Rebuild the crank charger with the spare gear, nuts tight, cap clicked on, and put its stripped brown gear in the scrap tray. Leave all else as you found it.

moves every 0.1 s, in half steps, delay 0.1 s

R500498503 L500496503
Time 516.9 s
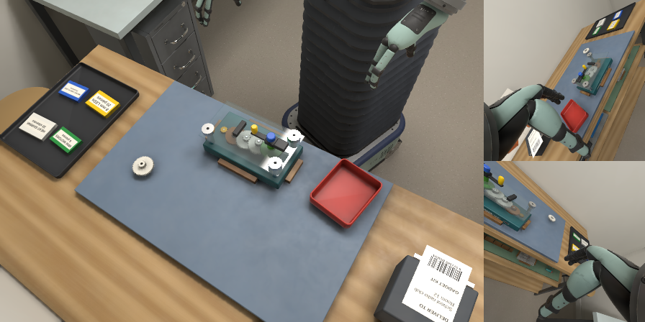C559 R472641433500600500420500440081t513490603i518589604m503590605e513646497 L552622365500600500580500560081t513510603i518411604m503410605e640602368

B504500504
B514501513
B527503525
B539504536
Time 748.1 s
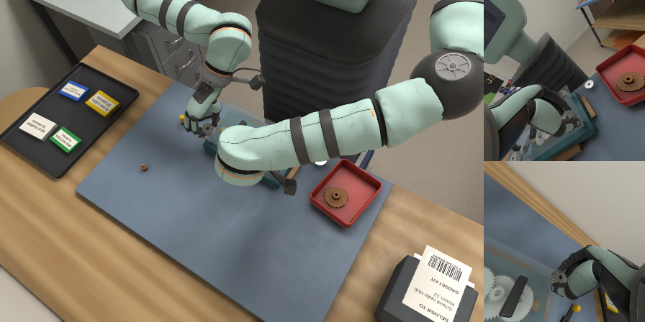C559 R464657362500600499420500440020t512523604i518556605m503554605e425603423 L501658339500600501459501409017t518475604i518447605m503445605e556594330

hold
L495496506t489478491i499510497m501511496
Rt505522492i499485495m501493497 Lt493480493i499509497m501510496
Rt502510498i500493499m500497499 Lt495491498i500504499m500505499
Rt500499500i500501500m500501500 L492494506t500501500i500500499m499500500
R500498503501468499500t500499500 L492494506497500500500i500499500m500499500
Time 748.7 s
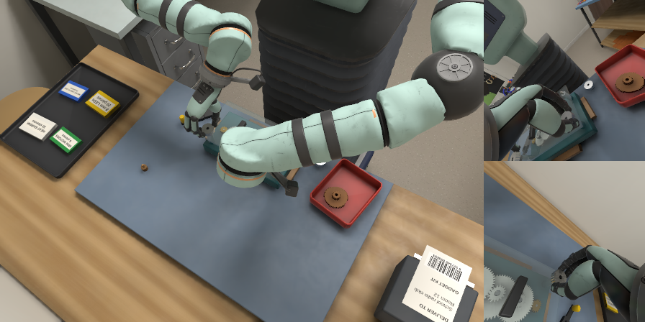C559 R464657362500600499420500440021t512522605i518557605m503555605e425603423 L501658338499600501459501409018t518476604i518447605m504444606e556594330

R500498503503424500500t500499500i500502500m500502500e463482548 Lt499501500i500499500m500498500
R499498504500398500500t500498500i500502500m500502500 L496496504499500499500t498501500i500499500m500498500
R499498504499390499500t500496500i500504500m500504500 L497496503499498499500t498503500i500498500m500496500
R500498506500392500500i500503500e463448545 L500496503499472499500t496505500i499495500
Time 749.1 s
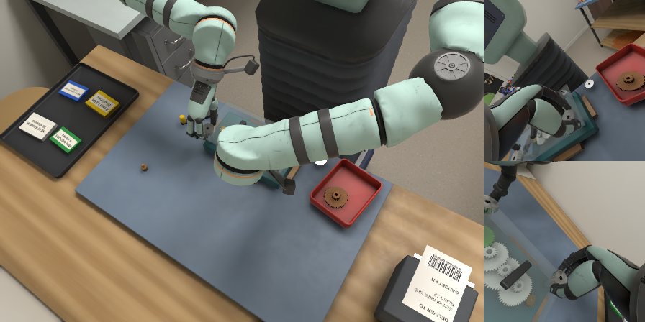C559 R464658362500600501466501406026t512520605i518559605m503557605e417597435 L500657339500600501459500409024t519479605i519443605m503442606e556594331

R502496504500392500500i500501500m500503500 L501496501500434500500t494505499i499494500m500497499
R503496500500404497500 L503494500500422500500i499496500
R503494500500420497500e499424477 L506494500500432500500t497501500i500499500
R500494500500430497500 L504494501501440501500t499499500i500501500
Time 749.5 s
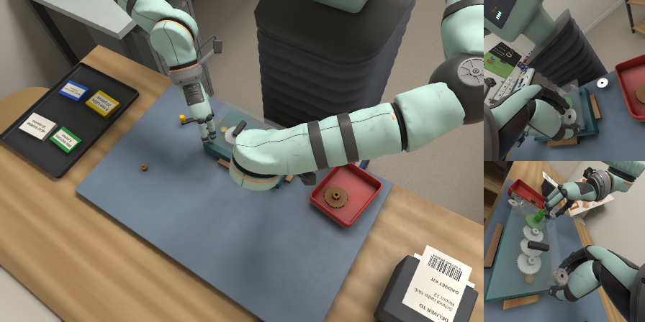C559 R465658362499600501546501411031t512517605i518561605m503561605e414582435 L499657339501600500509500400033t513484604i518438605m503439605e567595327

R496494499500432500500e509478476 L503494503500440503500
R497496497499428501500m501500500e504542498 L501496501500434500500
R503496503500422497500 L501494501500432500500
R503496503500410497500 L501494501500424500500e558484494
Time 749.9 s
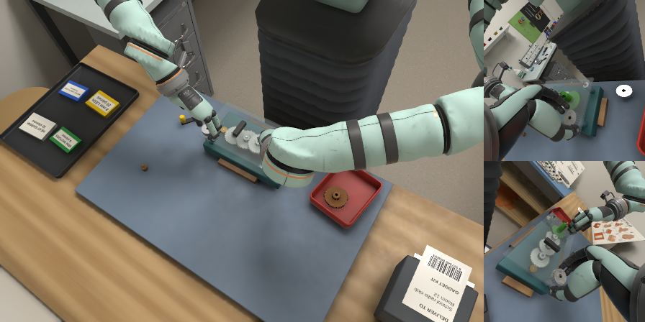C559 R464657362499600500586501449032t512517605i518561605m503561605e415585433 L500656339501600500555499417032t513483604i518439605m503438605e580594326

R503496503500400500500t500501500 L501494501499412501500
R504498501500396500500 L504494501500410503500
R503498500500396500500 L504494501500412503500
R501498501501396501500 L502494504501438501500
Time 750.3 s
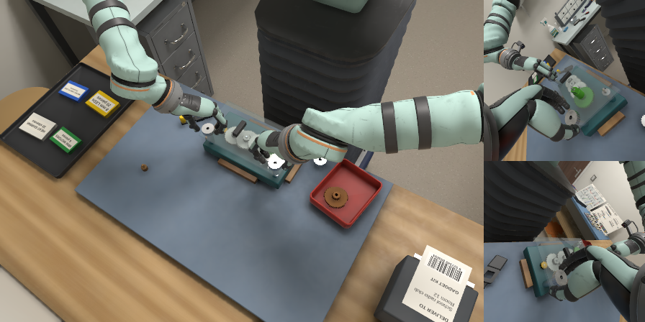C559 R464657362501600499597499525031t512518605i518561605m504561605e424592420 L500656338501600500595499470032t513483604i518439605m503438605e590587324

R501496501500396503500e565494421
R500496503500394503500 L500498503499496501500
R500498503502392504500
R500498503500392506500 L501496501500500500500
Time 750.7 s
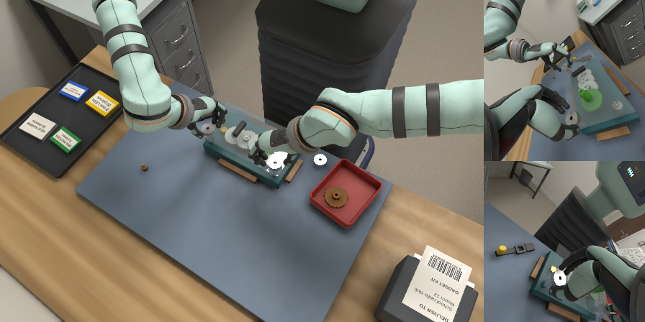C559 R464657362502600500557499582031t512518605i518561605m504561605e437592406 L500655339500600500598500480032t513483604i518439605m503438605e590587324

R499496501499394504500
R499496501499426504500
R499496501499470504500
hold
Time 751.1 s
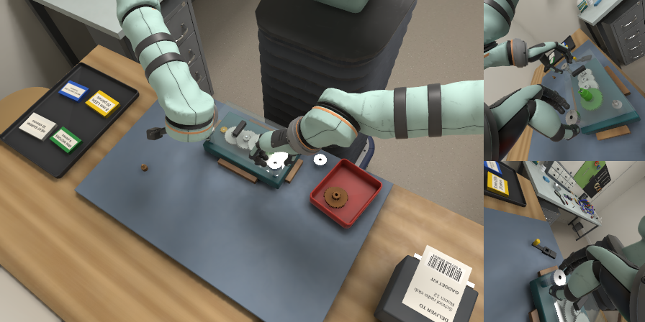C559 R465657362501600500498500600031t512518605i518561605m504561605e442591402 L500655339500600500598500480032t513483604i518439605m503438605e590586324

R497498503 L499498504
hold
hold
Rt500504500i500496500m500496500 L506484505500490500500t500505500i500495500m500495500
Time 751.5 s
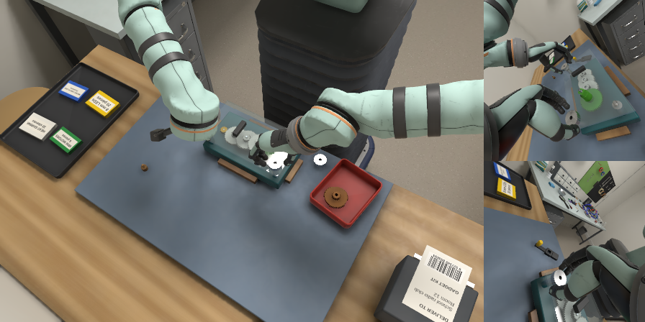C559 R464657362500600500497500600031t512518605i518561605m504561605e442591402 L500655339500600500598500480032t513483604i518439605m503438605e590586324

Rt500506500i500495500m500495500 L514474508500480500500t500510500i500489500m500490500
Ri500495500m500495500 L539478520500474500500t500511500i500489500m500490500
Rt500501500i500495500m500495500 L565484530500466500500
Rt500502500i500498500m500499500 L575490534500462500500
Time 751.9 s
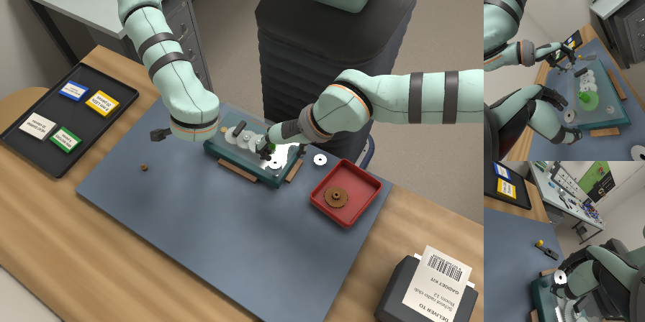C559 R464657362500600500497500600024t512520605i518557606m504556606e442591402 L508651342500600500600500500051t513492604i518429605m503429605e600585326

R500498503500508500500t501511497i499493498m500497499 L575502534500462500500
R500498503500544500500t502521494i499488496m500495498 L562526528501464499500
R500498503500582500500t503527490i499485494m500493496 L545550523501464499500
R500498503499600499500t503525491m500494497e461500527 L526564516499462499500
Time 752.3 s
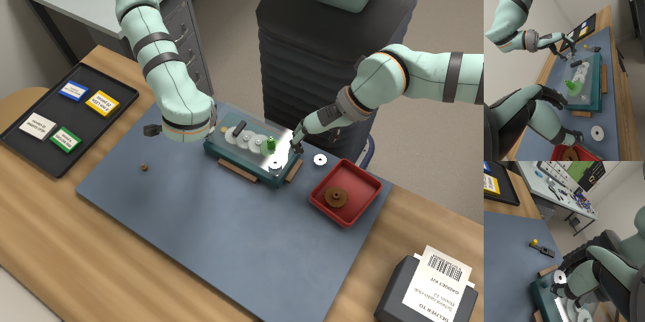C559 R464657362500600500539500592020t512522604i518556605m503555605e440591404 L523659348500600500595500532054t513494604i518428605m503428605e612592331

R499496504499604499500t502523492i499486495m500494498 L515564511499462499500
R499496504500604500500t503524492i499484495 L507552507500464500500
R500496503501604499500t503525491m501493498 L502534504500466500500
R502496504499604499500m501492497e441500568 L500516503499478499500
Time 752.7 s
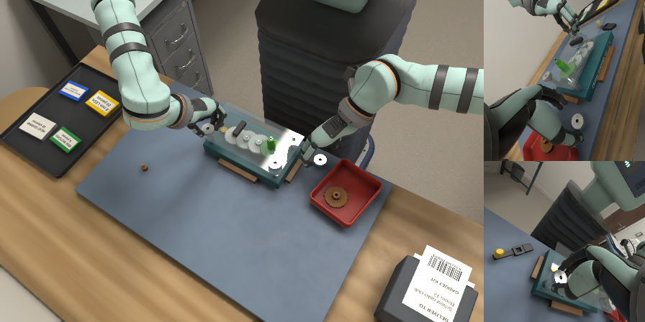C559 R464657362499600501593501536020t511523604i518555605m503555605e428592415 L524669349500600501583500556054t513494604i518428605m503428605e612607336

R500498503499602499500
R500498503499602499500
R500496503499604499500e460476564 L501498501
R500498503497604500500
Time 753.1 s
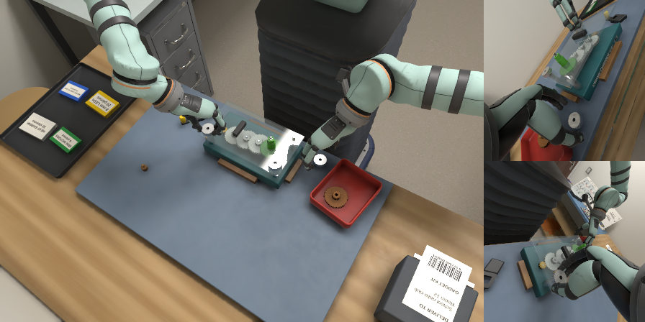C559 R464657362499600501591501458020t511523604i519556605m504555605e417588430 L524669349500600500582500557054t513494604i518428605m503428605e611608336

R499498501499602501500e482430519
R500498503499586499500t505524491i498483494
R502498504500570497500e492498517
R502498504500568500500
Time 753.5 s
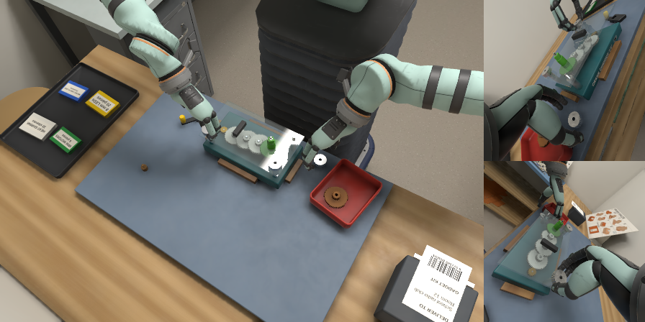C559 R465658362500600501554501416020t511523604i518556605m504555605e414580434 L524670349500600500582500557054t513494604i518428605m503428605e611608336

R502498504499582501500
R500498503499596501500
R500498503499602501500
R499498501497600503500
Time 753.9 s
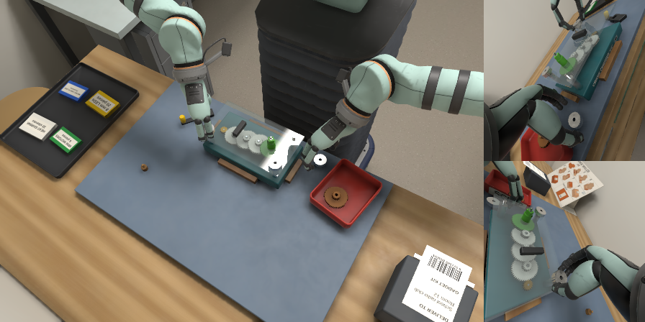C559 R465657362501600501488501401020t510524604i518556605m504556605e415593435 L524669349500600500582500557054t513494604i518428605m503428605e611608336

R497496503497566503500
R497496503t508524491
hold
hold
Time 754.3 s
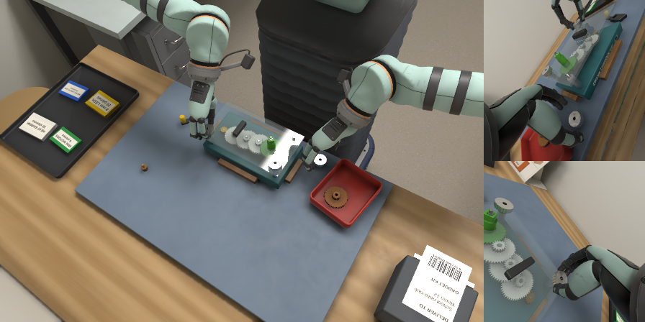C559 R465657362501600499460500408020t509523604i518555605m504556605e418598432 L524670349500600500582500557054t513494604i518428605m503428605e611608336

hold
Rt510524491
R500498503500500500500
hold
hold
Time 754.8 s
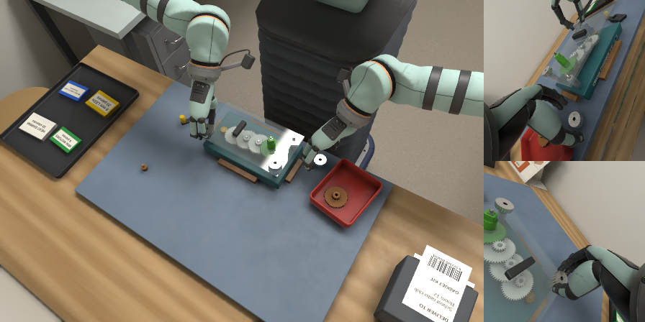C559 R465657361501600499460500408020t510523604i518555605m504556605e418598432 L524670349500600500582500557054t513494604i518428605m503428605e611608336

hold
R500498503500500500500
Rt510525491m500490496
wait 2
R500498503500500500500
hold
